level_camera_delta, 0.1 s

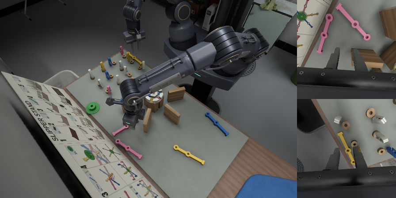R -87 690 819, 0 100 0, -91 0 -42, 30. L -74 690 342, -4 100 -2, 27 3 96, 30. Base. Camera 817, -2 83 56, 100 2 0

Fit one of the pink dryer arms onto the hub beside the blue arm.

R504555513500471501500 L491531444498522501500 B500500500
